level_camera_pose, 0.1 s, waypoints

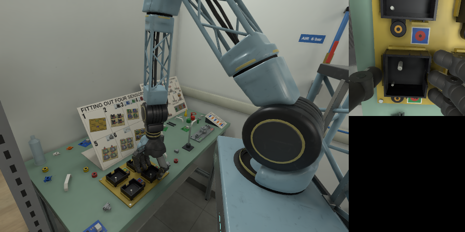R -58 544 573, -2 100 -1, -80 -1 60, 63, tips 0 -46 176, 30 43 178, 0 40 178, -30 43 178. Base. Camera 584, 3 43 90, 100 -8 0
R486636393498600499420499560063t500500500i500500500m500500500r500500500 B500500500

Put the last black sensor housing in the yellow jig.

R486636393500600500420500560069t500499500i500502500m500506500r500502500
